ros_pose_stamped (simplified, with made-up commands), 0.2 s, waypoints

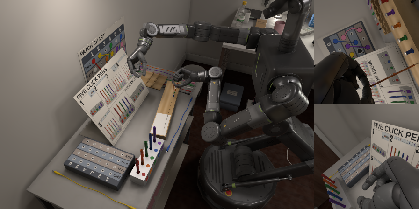R 629 91 1058, -44 73 -53, 89 42 -17, 4, tips 15 33 124, 16 61 125, 6 43 75, -10 40 66, -21 39 60. L 490 -31 915, 79 54 -30, -56 83 0, 0, tips 18 -39 106, 19 -52 108, 7 -44 68, -10 -40 60, -21 -39 55. Base. Camera 441 916 1695, 10 -71 -70, -99 -14 0
right_pose: {position: {x: 0.6293, y: 0.0907, z: 1.0580}, orientation: {x: -0.504, y: -0.715, z: -0.195, w: 0.443}}
right_gripper: {position: 0.0040}
right_thumb: {thumb_x: 0.0148, thumb_y: 0.0328, thumb_z: 0.1243}
right_index: {index_x: 0.0159, index_y: 0.0605, index_z: 0.1252}
right_middle: {middle_x: 0.0064, middle_y: 0.0432, middle_z: 0.0746}
right_ring: {ring_x: -0.0101, ring_y: 0.0399, ring_z: 0.0659}
right_little: {little_x: -0.0210, little_y: 0.0387, little_z: 0.0597}
left_pose: {position: {x: 0.4904, y: -0.0310, z: 0.9150}, orientation: {x: -0.237, y: 0.769, z: 0.174, w: 0.567}}
left_gripper: {position: 0.0000}
left_thumb: {thumb_x: 0.0177, thumb_y: -0.0387, thumb_z: 0.1064}
left_index: {index_x: 0.0194, index_y: -0.0517, index_z: 0.1079}
left_middle: {middle_x: 0.0066, middle_y: -0.0437, middle_z: 0.0678}
left_ring: {ring_x: -0.0096, ring_y: -0.0402, ring_z: 0.0601}
left_little: {little_x: -0.0210, little_y: -0.0394, little_z: 0.0547}
base: {forward: 0.0000, left: 0.0000, turn_left: 0.000}

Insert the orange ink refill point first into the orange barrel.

right_pose: {position: {x: 0.6292, y: 0.0905, z: 1.0582}, orientation: {x: -0.504, y: -0.716, z: -0.195, w: 0.442}}
right_gripper: {position: 0.0043}
right_thumb: {thumb_x: 0.0150, thumb_y: 0.0330, thumb_z: 0.1244}
right_index: {index_x: 0.0159, index_y: 0.0606, index_z: 0.1252}
right_middle: {middle_x: 0.0064, middle_y: 0.0431, middle_z: 0.0746}
right_ring: {ring_x: -0.0102, ring_y: 0.0399, ring_z: 0.0657}
right_little: {little_x: -0.0212, little_y: 0.0395, little_z: 0.0589}
left_pose: {position: {x: 0.4935, y: -0.0121, z: 0.9369}, orientation: {x: -0.239, y: 0.769, z: 0.176, w: 0.567}}
left_thumb: {thumb_x: 0.0185, thumb_y: -0.0425, thumb_z: 0.1041}
left_index: {index_x: 0.0201, index_y: -0.0476, index_z: 0.1054}
left_middle: {middle_x: 0.0066, middle_y: -0.0437, middle_z: 0.0652}
left_ring: {ring_x: -0.0096, ring_y: -0.0413, ring_z: 0.0585}
left_little: {little_x: -0.0208, little_y: -0.0398, little_z: 0.0536}
